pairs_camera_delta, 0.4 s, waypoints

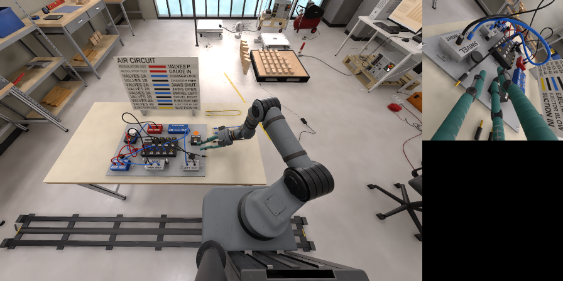R -64 29 893, -89 27 37, -46 -47 -76, 33. Base. Head 0 57. Camera 841, 0 -54 -84

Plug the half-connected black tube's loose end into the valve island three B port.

position x=-2 y=+51 z=-1 rotation rx=+0.1 ry=+3.5 rz=-1.5
